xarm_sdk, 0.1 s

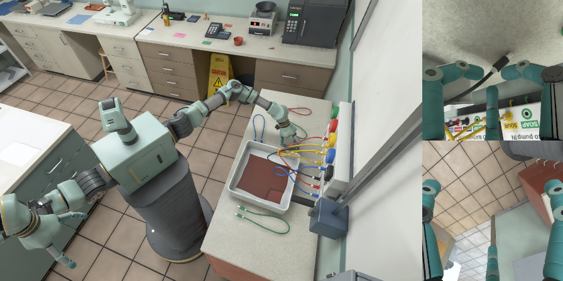R 218 -343 441, 0 0 -100, 57 82 0, 142, tips 0 -82 147, 71 41 147, -71 41 147. L 369 727 44, 56 6 -83, -31 94 -14, 26, tips 0 21 133, 19 -11 133, -18 -11 133. Base. Camera 679 -77 1132, -50 35 -79, 66 75 -8
right.set_servo_cartesian([217.7, -343.5, 441.4, 179.8, 0.1, 145.1])
right.set_gripper_position(850)
right.move_thumb(0.0, -81.8, 146.7)
right.move_index(70.7, 40.8, 146.7)
right.move_middle(-70.7, 40.8, 146.7)
left.set_servo_cartesian([369.1, 726.6, 44.0, -170.6, 33.1, -156.6])
left.set_gripper_position(157)
left.move_thumb(0.0, 21.1, 132.8)
left.move_index(18.6, -10.7, 132.9)
left.move_middle(-17.8, -10.8, 132.8)
base.move(0.0, 0.0, 0.0)

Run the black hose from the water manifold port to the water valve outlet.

right.set_servo_cartesian([217.8, -343.3, 440.9, 179.8, 0.0, 145.1])
left.set_servo_cartesian([385.6, 723.8, 33.0, -165.7, 31.3, -155.5])
left.set_gripper_position(159)
left.move_thumb(0.0, 21.0, 132.8)
left.move_index(18.9, -11.1, 132.1)
left.move_middle(-18.2, -11.0, 132.7)
